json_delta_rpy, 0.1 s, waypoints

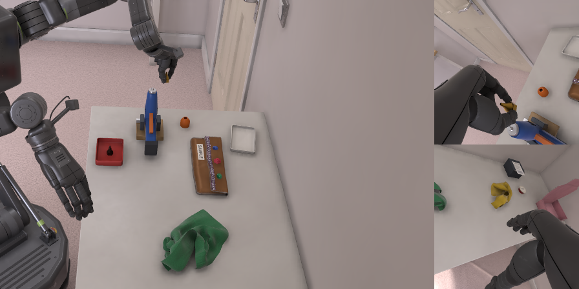R 603 -120 302, 0 0 -100, 100 0 0, 96, tips 15 -12 123, 21 106 124, 4 106 125, -13 107 122, -28 104 102. L 373 458 233, 1 0 -100, 15 -99 0, 5, tips 15 -33 124, 16 -60 125, 7 -45 63, -10 -42 56, -22 -42 51. Base. Camera 1340 -702 1316, -40 63 -66, 77 63 13

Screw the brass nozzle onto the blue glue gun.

{"right": {"position": {"x": 0.0, "y": -0.2, "z": -0.4}, "rotation": {"roll": 0.0, "pitch": -0.1, "yaw": 0.0}}, "left": {"position": {"x": -32.6, "y": -25.4, "z": -19.7}, "rotation": {"roll": -0.1, "pitch": 0.7, "yaw": 4.1}, "grip": 0.00, "thumb": {"thumb_x": 2.0, "thumb_y": -14.8, "thumb_z": -4.3}, "index": {"index_x": 2.8, "index_y": 15.0, "index_z": -5.4}, "middle": {"middle_x": -0.1, "middle_y": 0.3, "middle_z": 0.2}, "ring": {"ring_x": -0.9, "ring_y": 0.2, "ring_z": -0.3}, "little": {"little_x": 0.3, "little_y": 0.0, "little_z": -0.1}}, "base": {"forward": 0.2, "left": -0.2, "turn_left": 0.0}}
